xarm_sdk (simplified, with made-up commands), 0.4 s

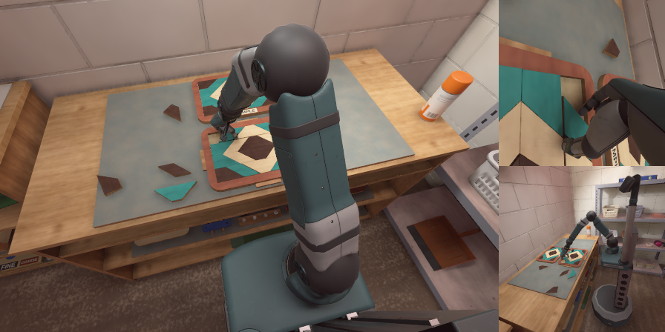R 582 107 41, 3 -36 -93, 73 64 -22, 29, tips 16 16 124, 15 77 126, 6 44 70. Base. Head -13 57. Camera 8 158 712, 53 -12 -84, -22 -98 0
arm.set_servo_cartesian([581.8, 107.2, 41.4, -166.7, 16.3, 135.1])
arm.set_gripper_position(257)
arm.move_thumb(15.6, 16.4, 124.3)
arm.move_index(14.6, 77.1, 125.6)
arm.move_middle(6.5, 43.8, 70.1)
base.move(0.0, 0.0, 0.0)
head.move(-12.6, 57.4)

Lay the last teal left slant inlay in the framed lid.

arm.set_servo_cartesian([573.9, 107.8, 40.4, -166.5, 17.0, 136.7])
arm.set_gripper_position(263)
arm.move_thumb(15.7, 15.8, 124.4)
arm.move_index(14.6, 77.7, 125.6)
arm.move_middle(6.5, 43.9, 70.7)
base.move(0.1, 0.0, 0.0)
